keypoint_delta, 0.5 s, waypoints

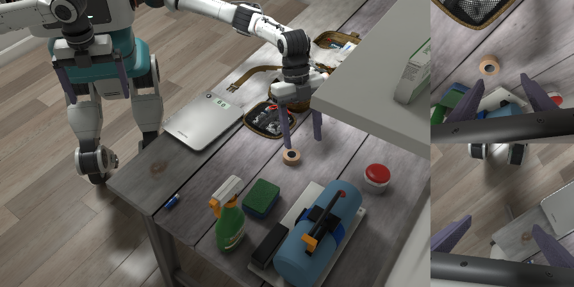R -334 683 796, 0 100 0, 99 0 12, 128. L 202 802 725, 13 89 -43, 96 0 29, 77. Camera 878, -3 74 67, 100 4 0

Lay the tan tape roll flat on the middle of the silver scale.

L473541496500500500500500500
